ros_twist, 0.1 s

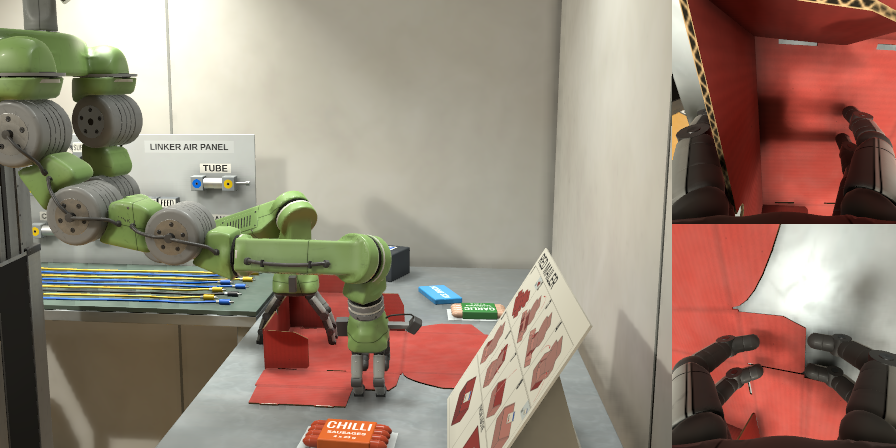R 665 -188 8, 7 32 -95, -6 -94 -32, 47, tips 18 -32 131, 18 31 131, -18 31 130, -18 -31 131. L 503 50 13, 1 -1 -100, 100 -3 1, 126, tips 18 73 146, 18 -73 147, -18 -73 147, -18 73 147. Base. Camera 702 -1568 531, -7 98 -17, 100 7 -1

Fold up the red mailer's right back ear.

right_twist: {linear: {x: 0.000, y: 0.000, z: 0.000}, angular: {x: 0.00, y: 0.00, z: 0.00}}
right_gripper: {position: 0.047}
right_thumb: {thumb_x: 0.000, thumb_y: 0.000, thumb_z: 0.000}
right_index: {index_x: 0.000, index_y: 0.000, index_z: 0.000}
right_middle: {middle_x: 0.000, middle_y: 0.001, middle_z: 0.011}
right_ring: {ring_x: 0.000, ring_y: 0.000, ring_z: 0.000}
left_twist: {linear: {x: 0.000, y: 0.000, z: 0.000}, angular: {x: 0.00, y: 0.00, z: 0.00}}
left_gripper: {position: 0.115}
left_thumb: {thumb_x: 0.000, thumb_y: 0.000, thumb_z: 0.000}
left_index: {index_x: 0.000, index_y: -0.012, index_z: 0.006}
left_middle: {middle_x: 0.000, middle_y: 0.000, middle_z: 0.000}
left_ring: {ring_x: 0.000, ring_y: 0.000, ring_z: 0.000}
cmd_vel: {linear: {x: 0.000, y: 0.000}, angular: {z: 0.00}}
